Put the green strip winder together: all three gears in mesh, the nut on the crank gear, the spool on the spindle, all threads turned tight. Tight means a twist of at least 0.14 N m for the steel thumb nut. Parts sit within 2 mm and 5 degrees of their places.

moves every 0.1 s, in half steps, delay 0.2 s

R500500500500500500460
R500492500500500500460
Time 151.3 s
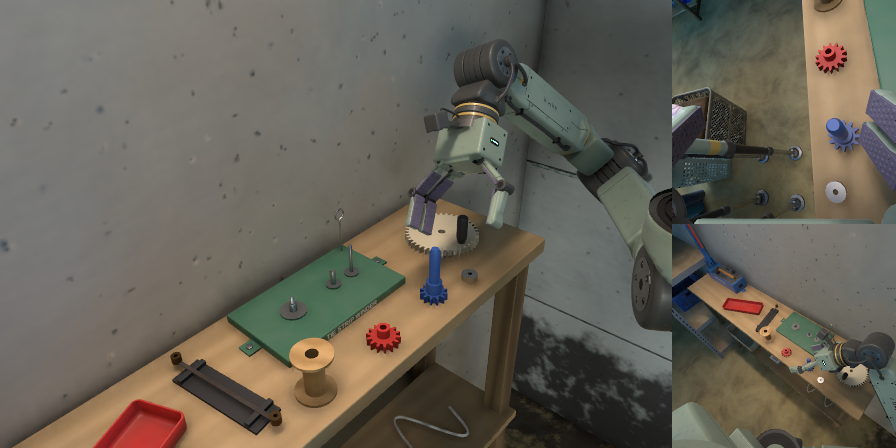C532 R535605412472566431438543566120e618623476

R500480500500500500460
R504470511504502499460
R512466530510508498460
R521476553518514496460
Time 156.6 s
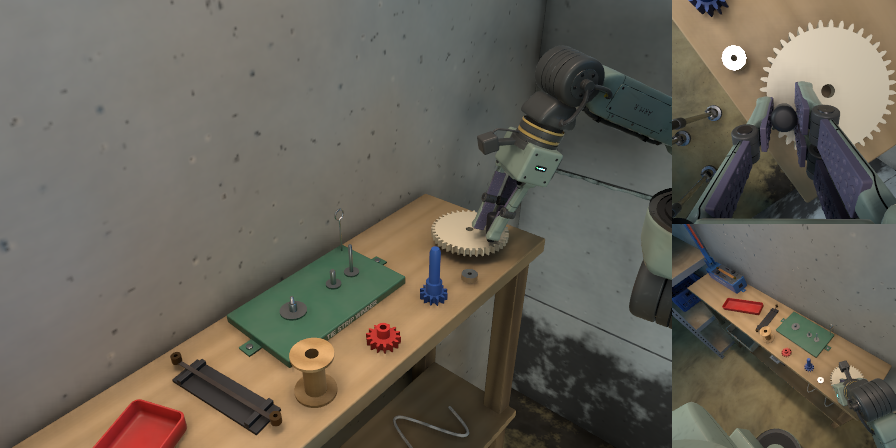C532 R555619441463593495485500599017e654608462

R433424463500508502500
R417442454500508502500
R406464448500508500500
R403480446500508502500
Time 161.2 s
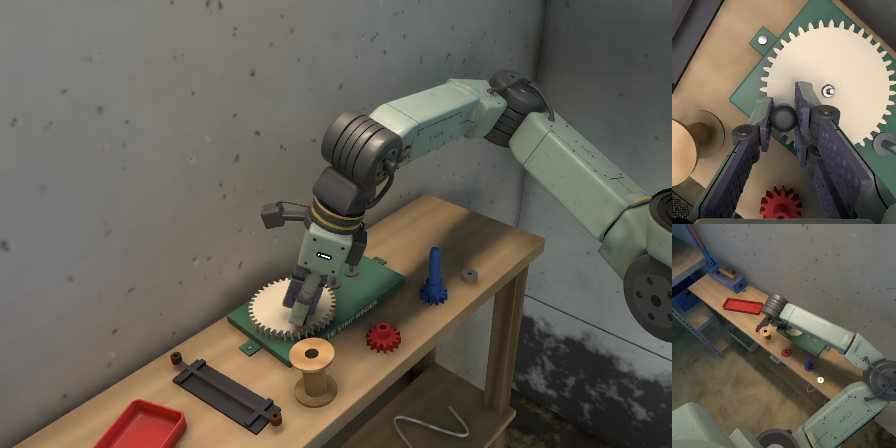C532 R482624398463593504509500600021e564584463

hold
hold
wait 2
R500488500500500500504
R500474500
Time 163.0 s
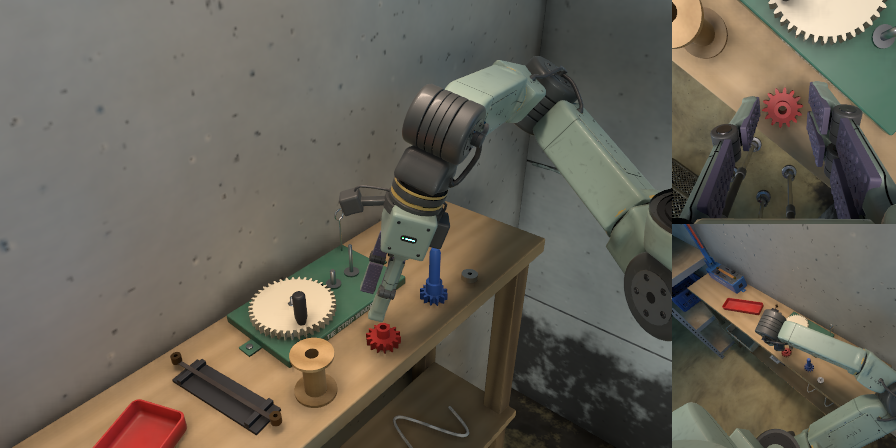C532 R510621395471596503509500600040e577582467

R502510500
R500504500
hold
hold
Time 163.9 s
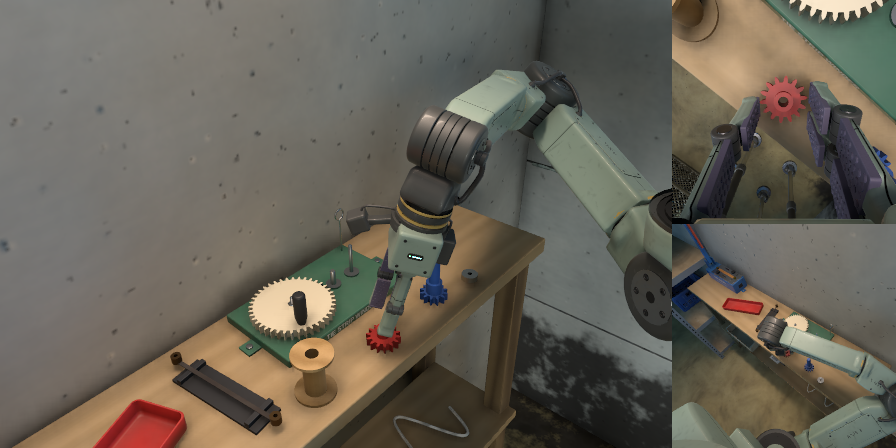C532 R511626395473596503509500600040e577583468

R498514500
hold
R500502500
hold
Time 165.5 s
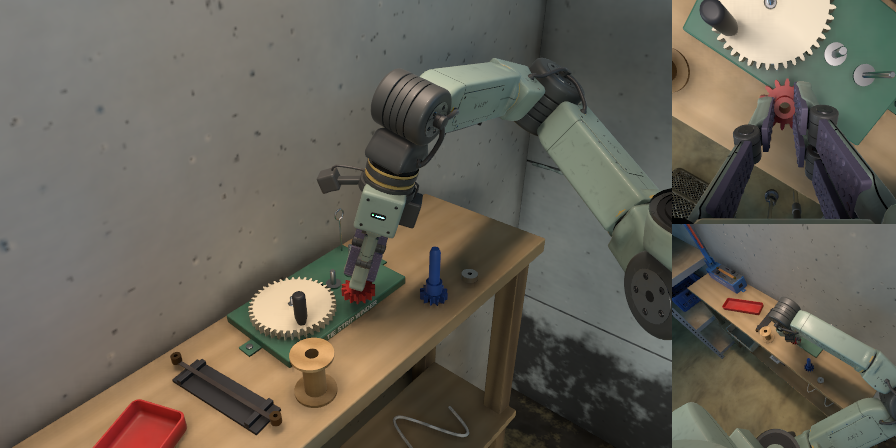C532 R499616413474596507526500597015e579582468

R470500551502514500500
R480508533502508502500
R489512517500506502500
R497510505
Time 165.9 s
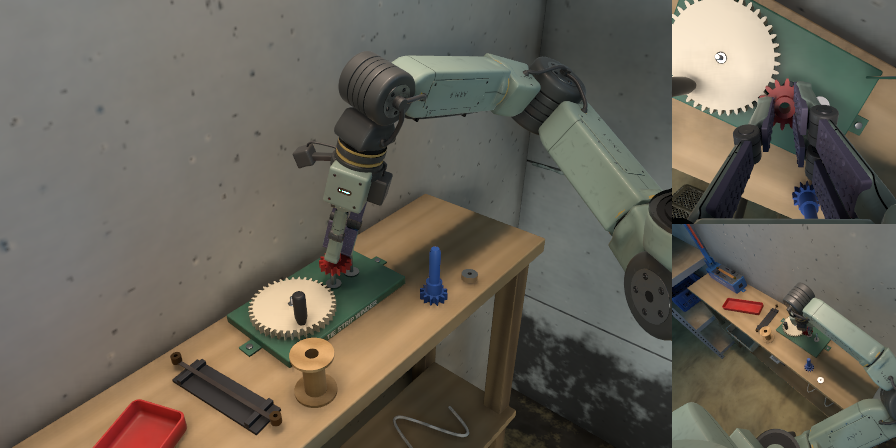C532 R494616422475596510534499594015e579582468

hold
hold
hold
hold
R500504500500502500500
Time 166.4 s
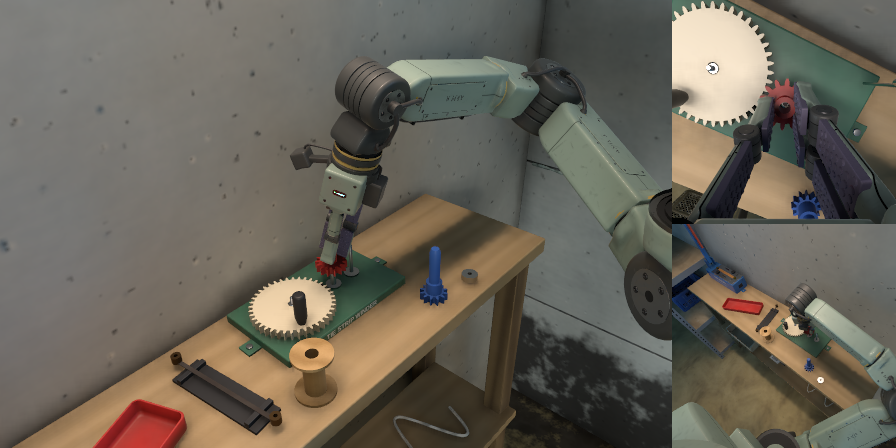C532 R493617423474596510535500594015e579582468

R502508500500504498500
R502510500
R500508500
R500510500
R500510500
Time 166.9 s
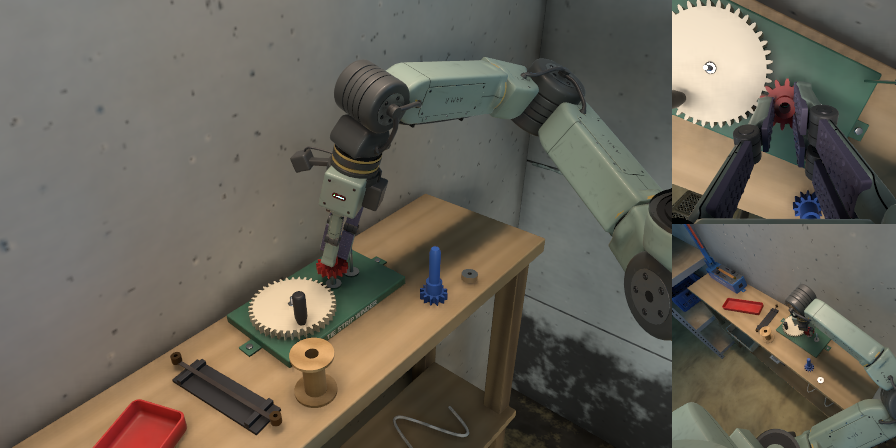C532 R494619423475596510537500593015e579583468

R500510500
R500510502
R500510502
R500510500
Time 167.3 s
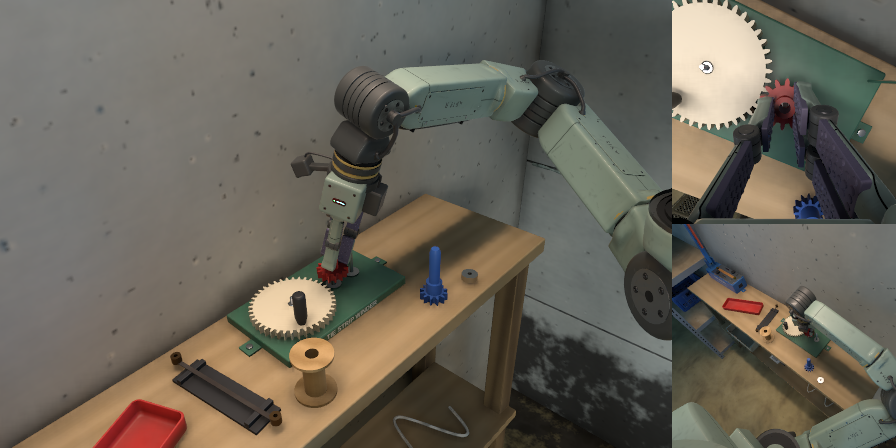C532 R494620423475596510537500593015e579583469

R500510500
R500510500
R500510500
R500510500
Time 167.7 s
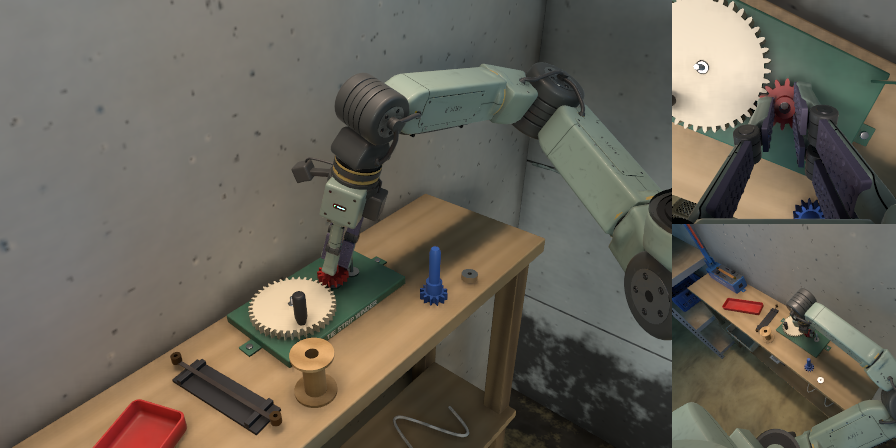C532 R494623423475596510537500593015e579584469

R500508500
R500506500
hold
hold
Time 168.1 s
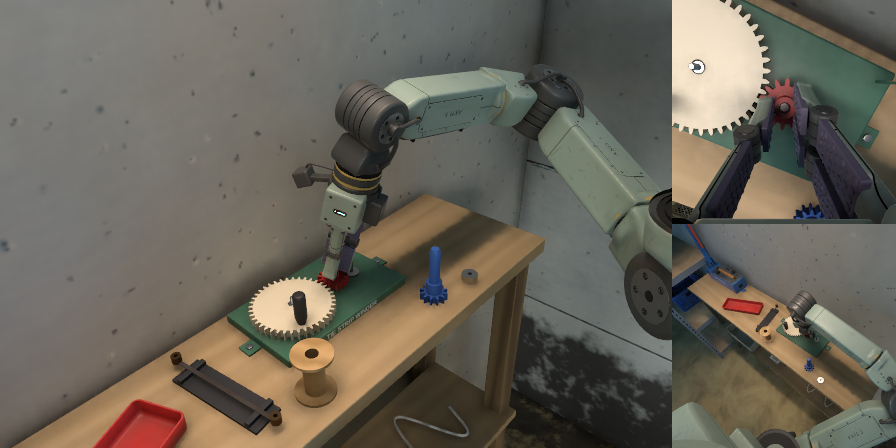C532 R494625423475596510537500593015e579585469

hold
R500500500500500500512
hold
hold
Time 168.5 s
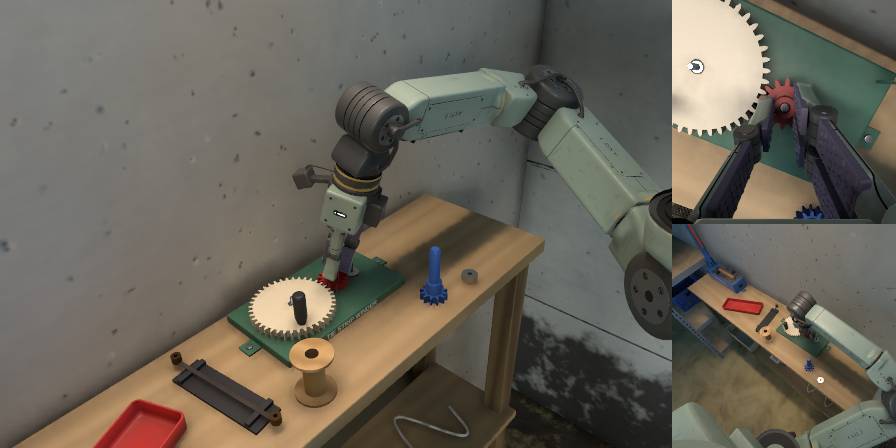C532 R494625423475596510537500593016e579585469

hold
hold
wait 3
R500486500
R500470500
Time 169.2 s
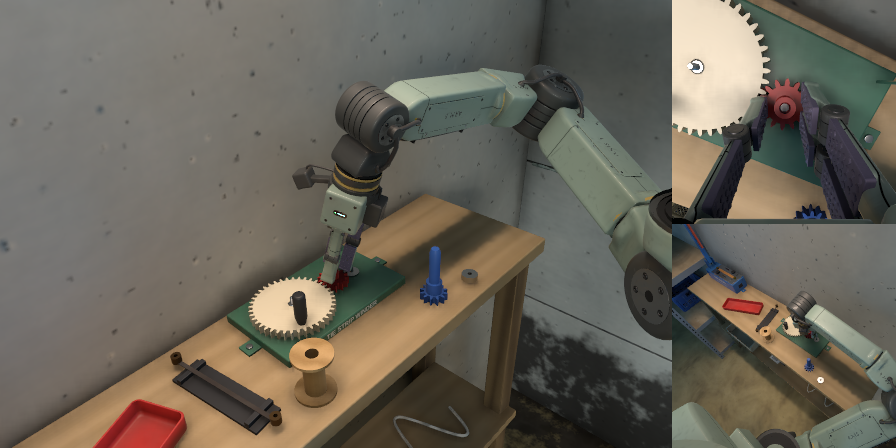C532 R494625423475596510537500593027e579585469

R504444499
R515428495500500502514
R549430490
R583446485503498504500e557488507
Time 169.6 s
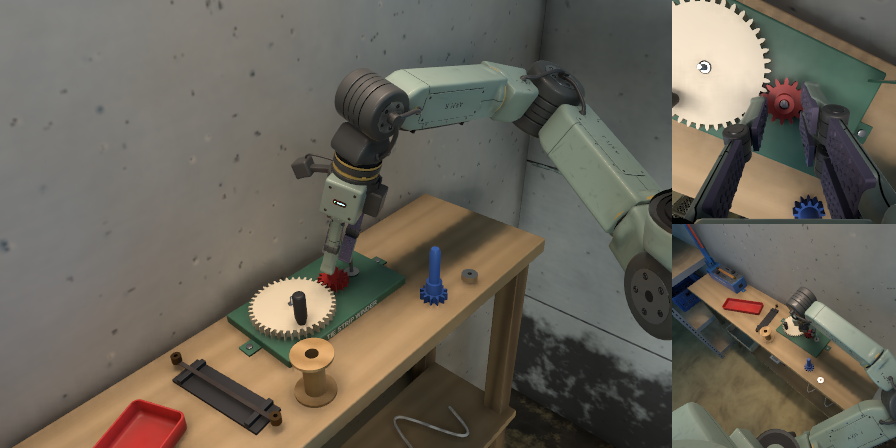C532 R494617423475596510537500593027e580580468

R607464482503498504500
R608476480501498504500
R602484481500498502500
R591492484500498502500
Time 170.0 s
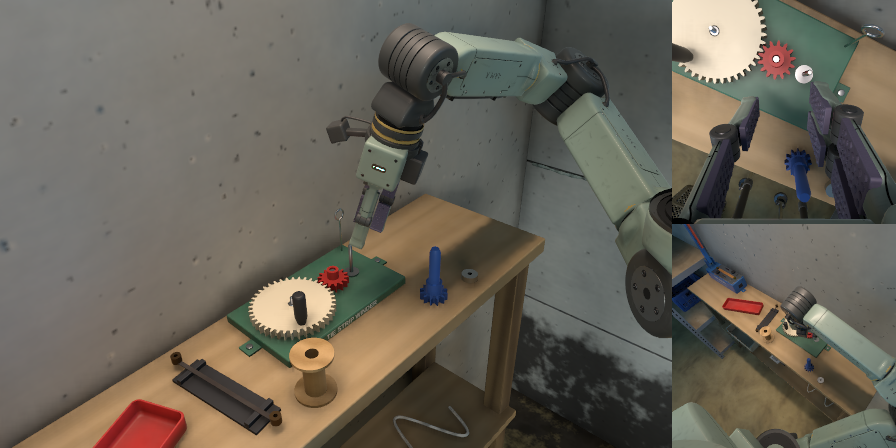C532 R511606420472595511536499593041e594579470

R576502484
R559510488500500500500
R535516493
R518518496
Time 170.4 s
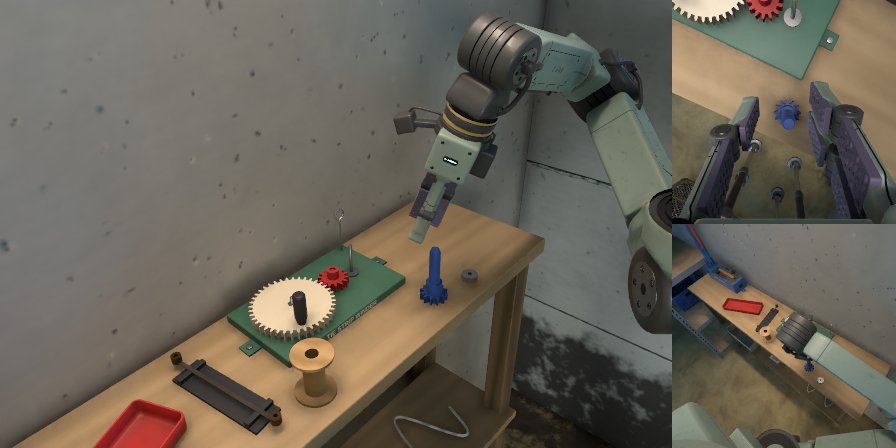C532 R529605417469595512535500594041e606581471

R506512499
hold
hold
hold
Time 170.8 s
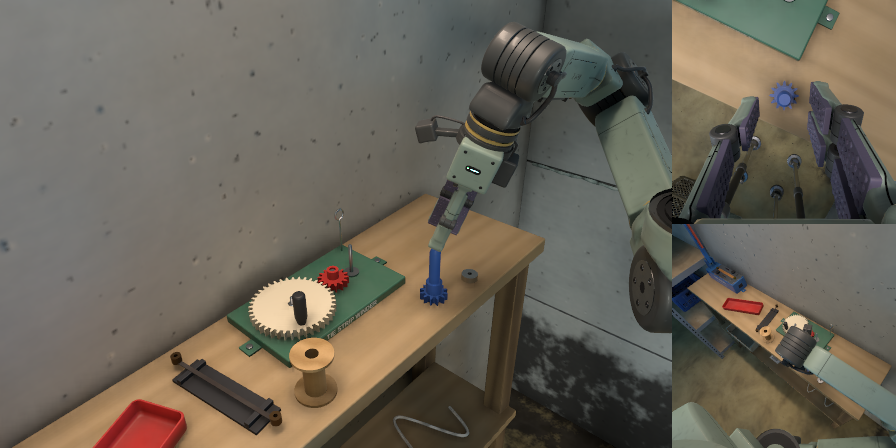C532 R532608416470595512535500594041e607583472

R498508500
R498518500
R495534503e498522509
R493546506e498528511
R493550504e496530511
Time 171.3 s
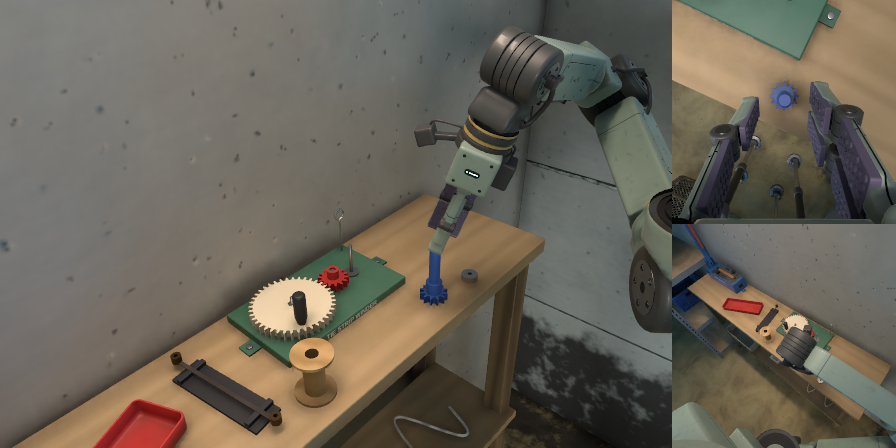C532 R532610416470595512535500594041e607585472

R493546504e502522508
R495538503
R495532503500500500460
R496522501500500502460
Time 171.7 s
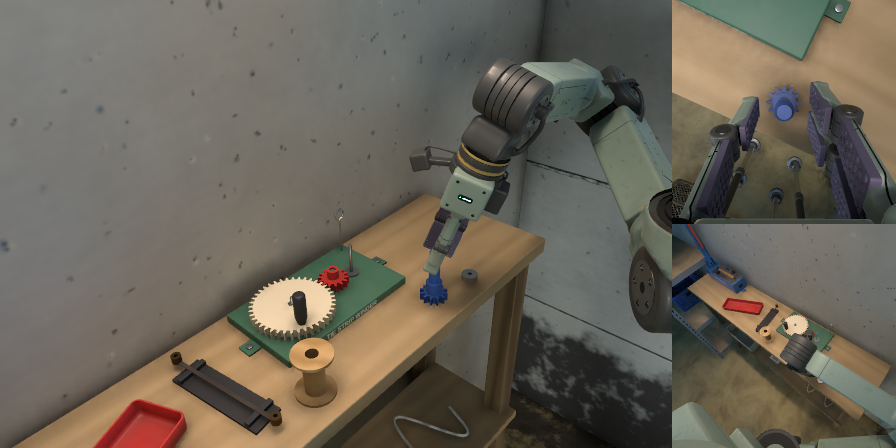C532 R530620417470595512535500594041e607589474

R498514500500500500460
hold
R500502500
hold
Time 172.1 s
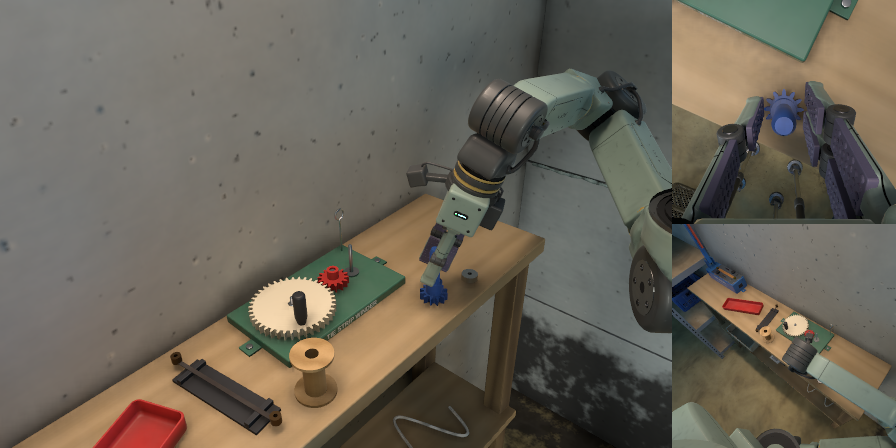C532 R530624418470595512535500594026e607591474

hold
hold
hold
R500488500
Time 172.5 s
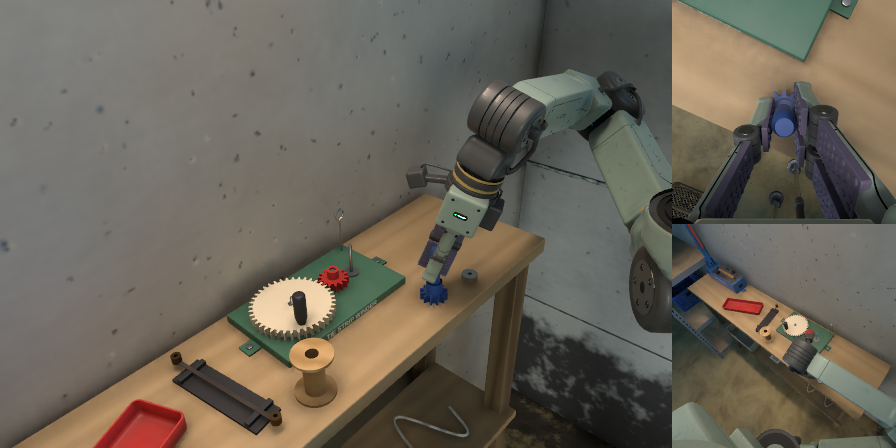C532 R530624418470595512535500594015e607591474

R494472501
R477452509500506500500
R457440519500512500500
R433438530500516500500
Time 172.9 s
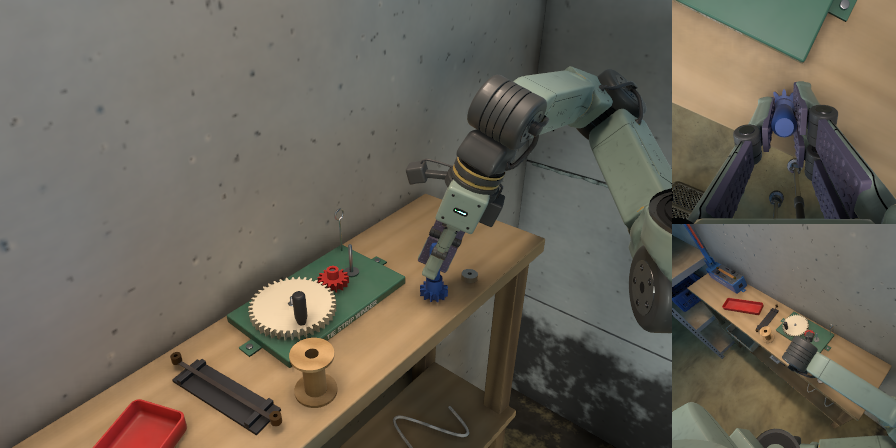C532 R529620418470595512535500594015e606588473

R416446540500520502500e443456481
R410456541502522502500e441460481
R418464537502520502500e445468483
R429474531502516502500e454474483
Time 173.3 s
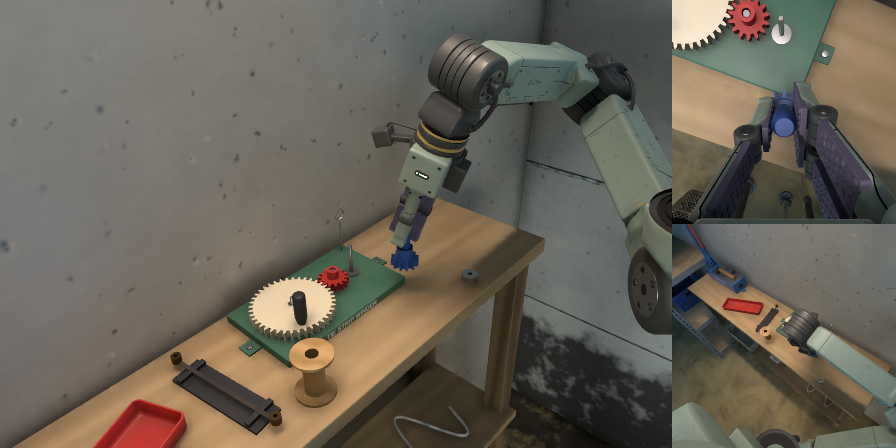C532 R514609424472595515547500588015e595579470

R444488526500512502500
R463502518500508502500
R482508510
R493508504502502502500
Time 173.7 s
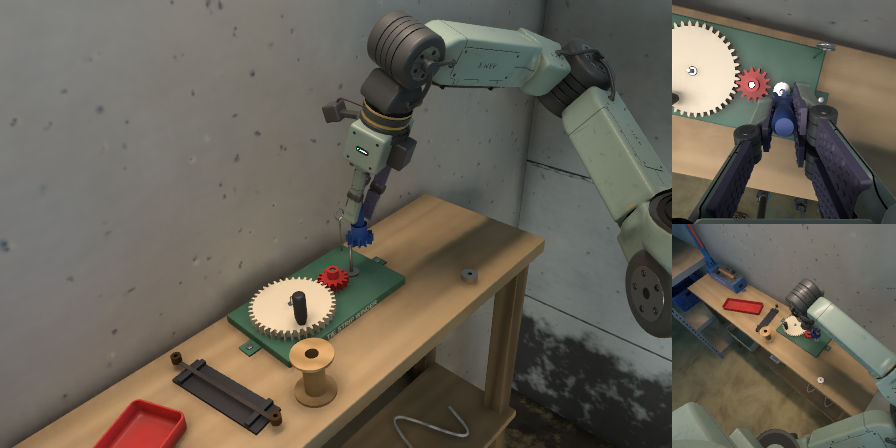C532 R501604430474595518556500583015e587575467

hold
hold
hold
hold
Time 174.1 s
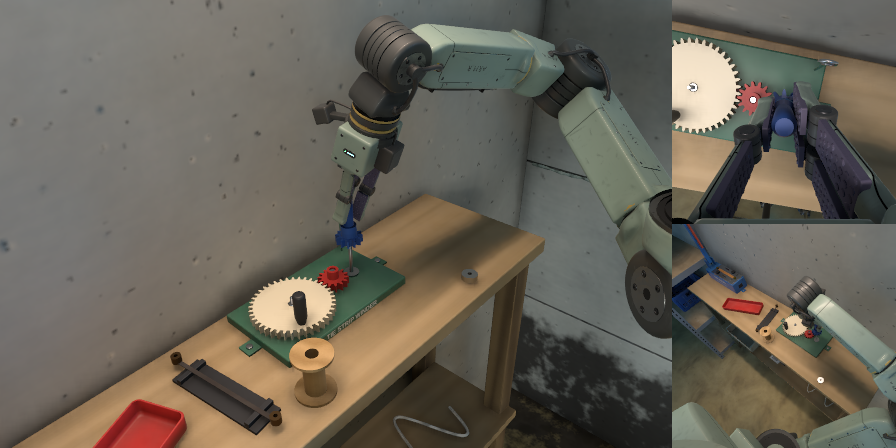C532 R499605430473594519557499582015e587575467

R500502500
R500506500
R500510500
R500510502
R500510502
R500510500
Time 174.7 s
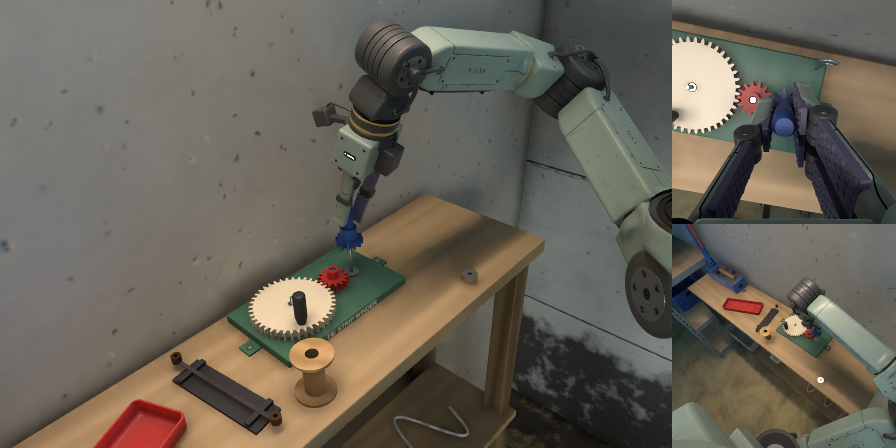C532 R499607430473594519557499582015e587576467

R500512500
R500512500
R500512500
R500512500
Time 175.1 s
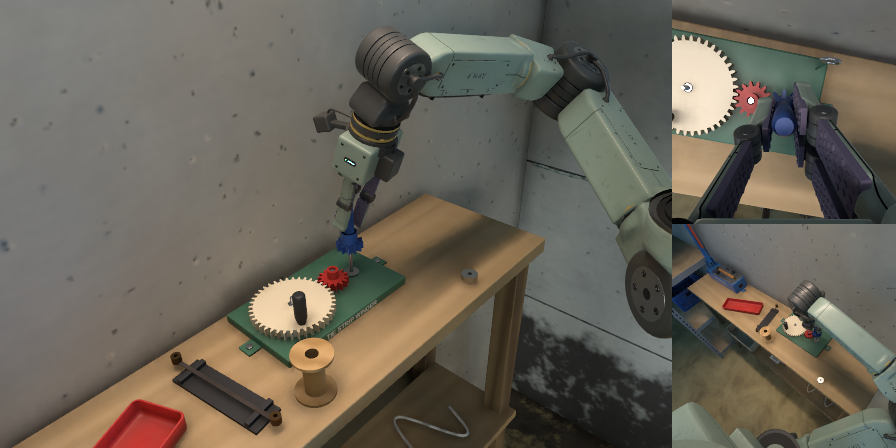C532 R499609431474594519557499582015e587577468

R500510500
R500510500
R500510500
R500512500
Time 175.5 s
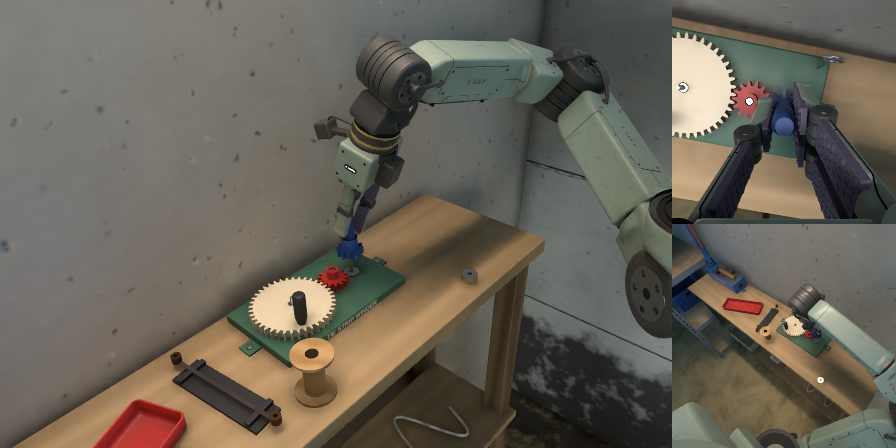C532 R499611431473594519557499582015e588577468

R500512500
R500512500
R500510500
R500510500
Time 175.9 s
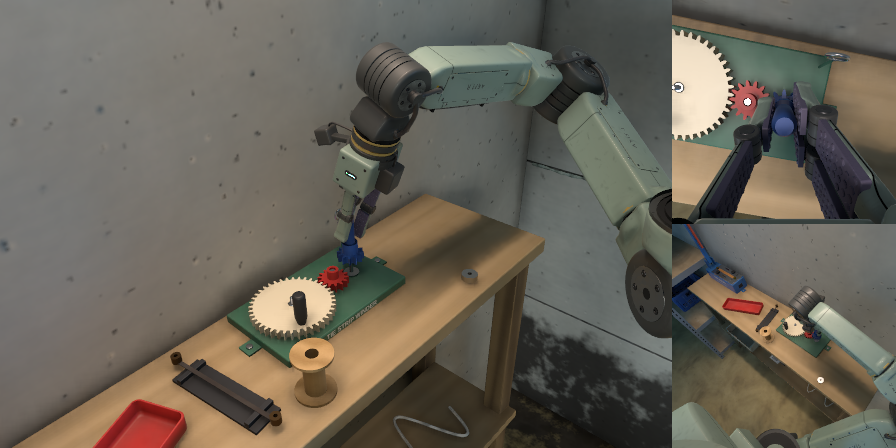C532 R499614431474594519557499582015e588578468

R500510500
R500512500
R500512500
R500512500
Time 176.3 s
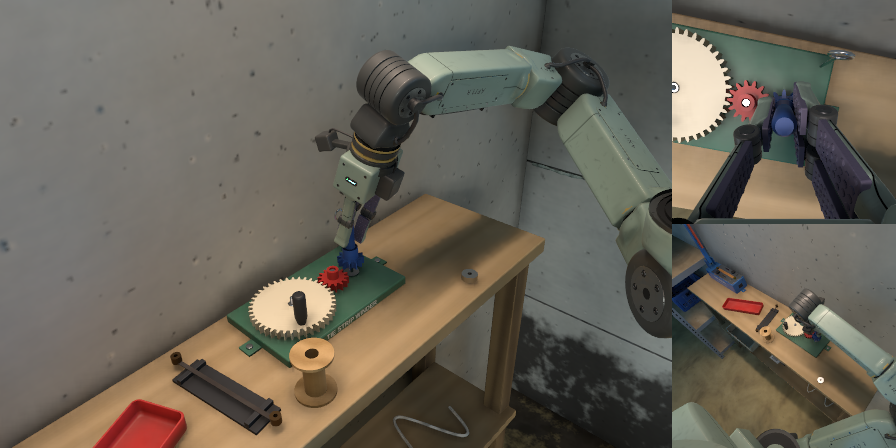C532 R499616431473594519557499582015e588579469

R500510500
R500510500
R500510500
R500508500
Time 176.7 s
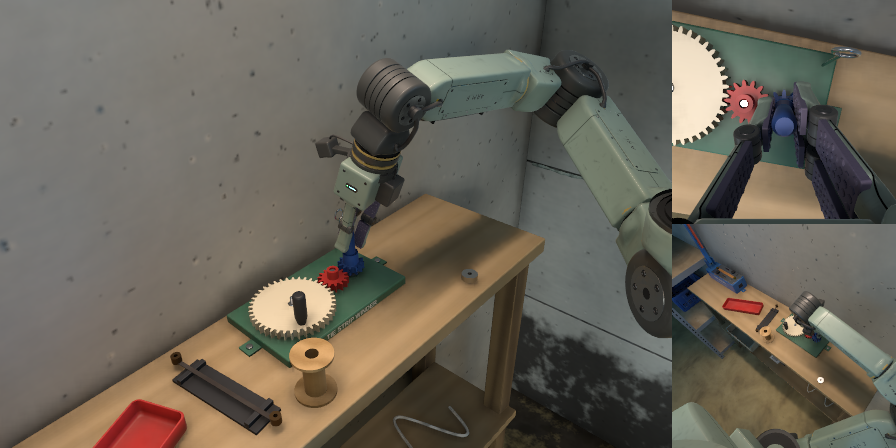C532 R499618431474594519557499582015e588580469

hold
hold
R500502500500500500521
R500500500
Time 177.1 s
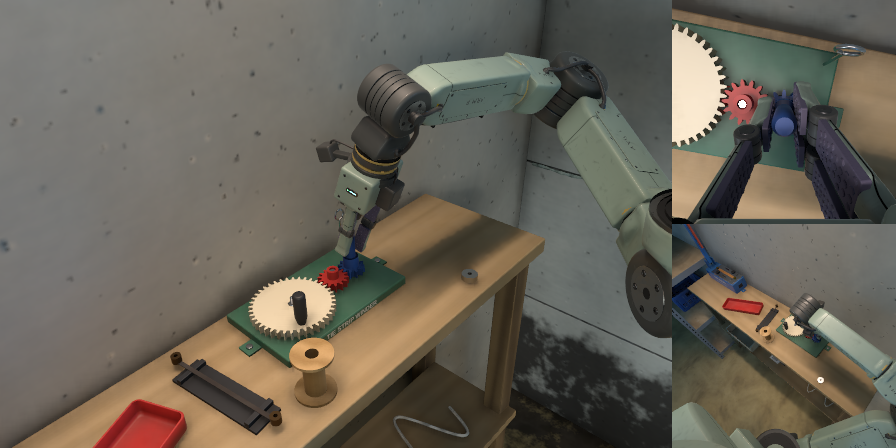C532 R499620431473594519557499582015e588581469

hold
hold
hold
hold
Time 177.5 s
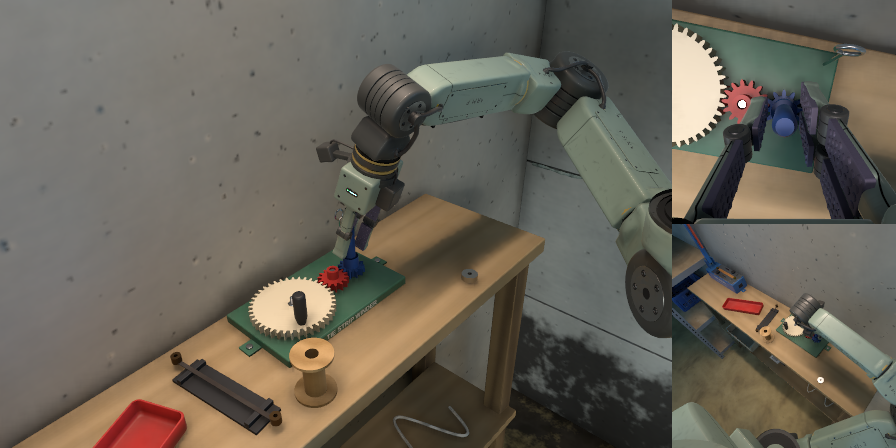C532 R499620431473594519557499582035e588581469

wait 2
R500486500500500500508
R500468500
R500440500
R504426499500498498500
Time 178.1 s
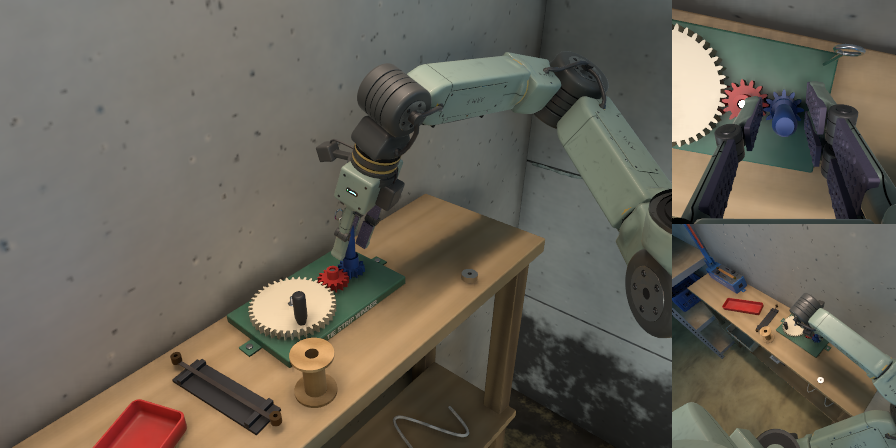C532 R499618431473594519557499582039e588579469

R522442498499486494500
R544470495498470490500e520512510
R560500494498462488500e531532520
R564516493497462486500e533538520
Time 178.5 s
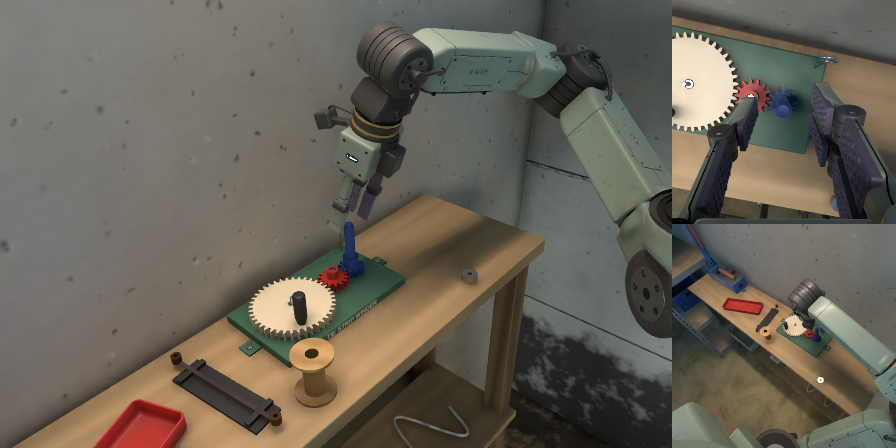C532 R502606430475595517551498586044e590576468

R564526493499462486500
R564530493499462486500e543524512
R564532493497462486500e552512506
R562530493497462486500e548516506
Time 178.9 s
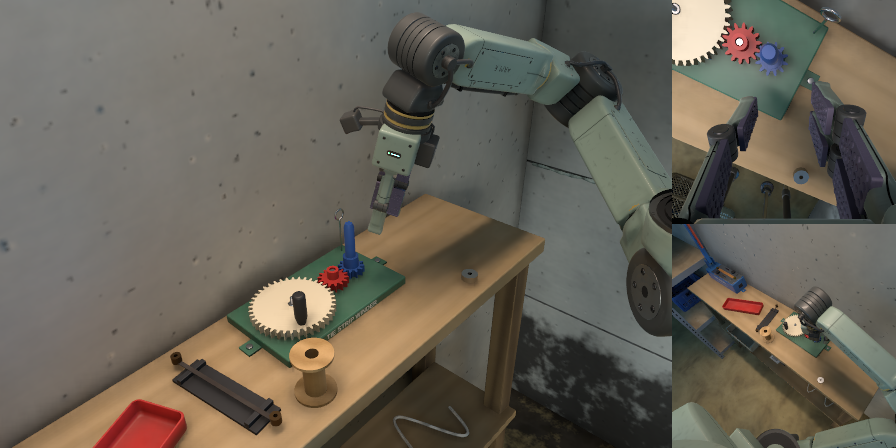C532 R515609429479597510525495597044e598583472

R564532493497462486500e551510502
R562532493499462486500e551504498
R562532493499462486500e554498493
R558532492497462486500e548504494
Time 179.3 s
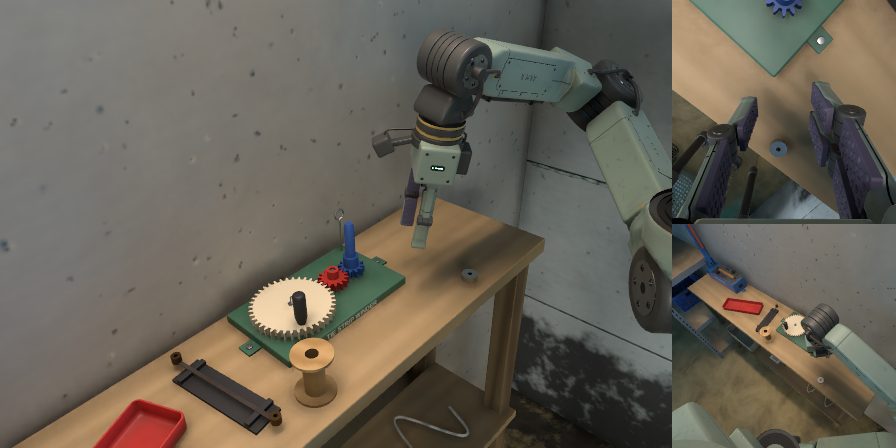C532 R530616428487599504494495600044e609585473

R554534493497466486500e544502493
R546534495498470488500e537500492
R534530497498474490500e526504497
R524526497498480492500
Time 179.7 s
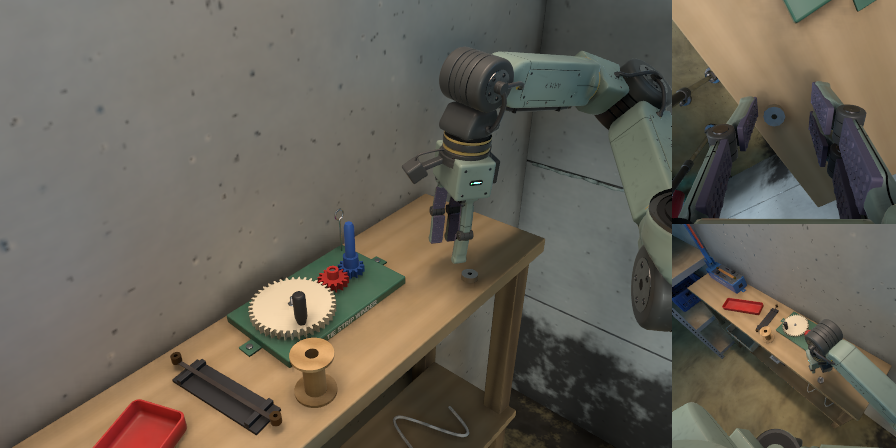C532 R540622427495600501472498596044e618586471

R514522499499486494500
R506516501501490496500
R502508500
hold
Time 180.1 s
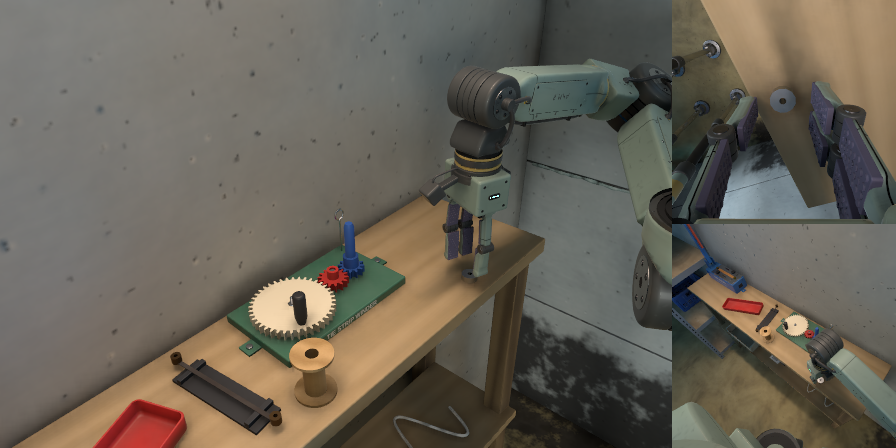C532 R545627427499600500459500591044e620588472

hold
hold
R500506500
R500514500
R500522500
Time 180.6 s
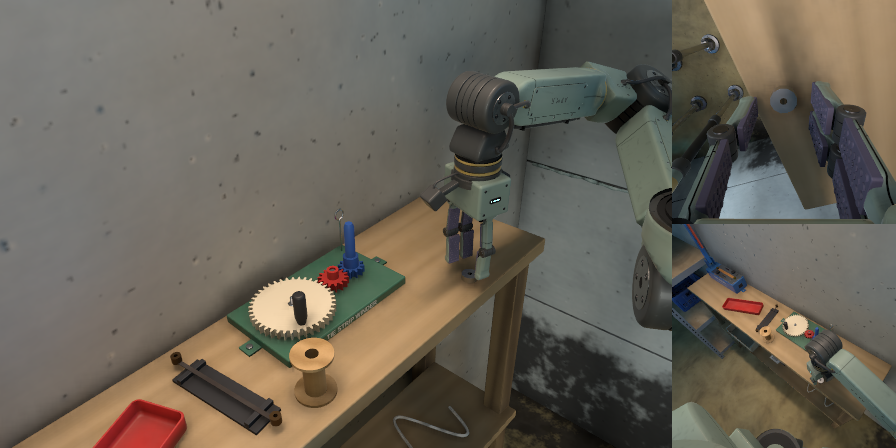C532 R545628427500600500458500591044e619589472

R500522500500498500460
R500518500500498500460
R500512500500500500460
R500506500500500500460
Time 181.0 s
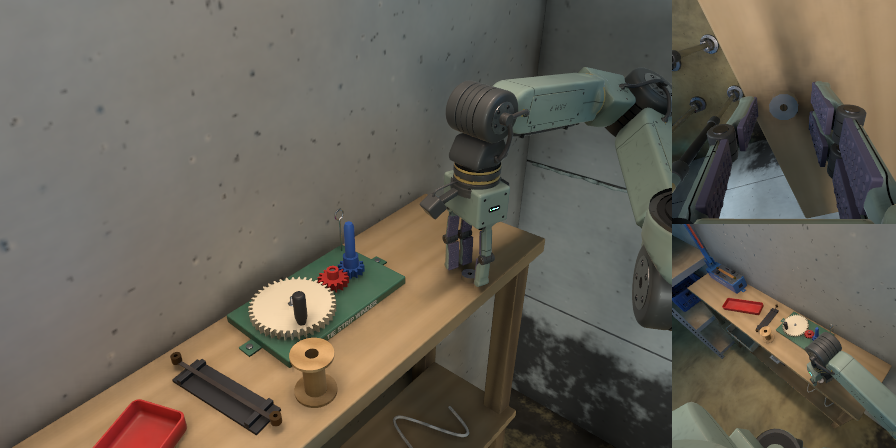C532 R545632426500600500458500591042e620591473

hold
hold
hold
hold
